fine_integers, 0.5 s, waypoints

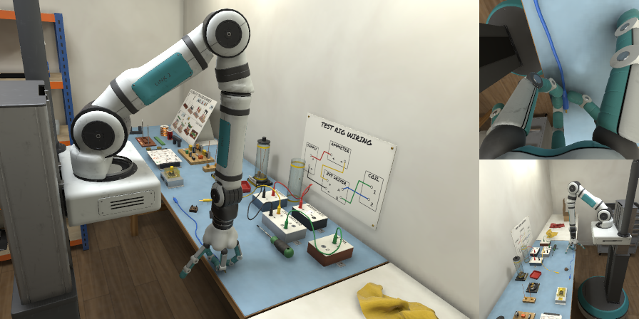R 341 -70 -2, -4 7 -100, 43 -90 -8, 6, tips 0 -3 131, 109 -35 132, 13 17 130, -7 5 131, -109 -36 132. Base. Camera -39 -802 665, 47 80 -36, 87 -48 7
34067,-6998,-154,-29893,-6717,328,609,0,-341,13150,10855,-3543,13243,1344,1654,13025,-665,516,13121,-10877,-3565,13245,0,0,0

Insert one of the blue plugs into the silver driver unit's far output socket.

34120,-6819,944,-29833,-6723,353,0,0,387,12495,9821,-3202,14014,942,1211,12754,-47,42,12619,-9792,-3208,14058,-5,2,-1
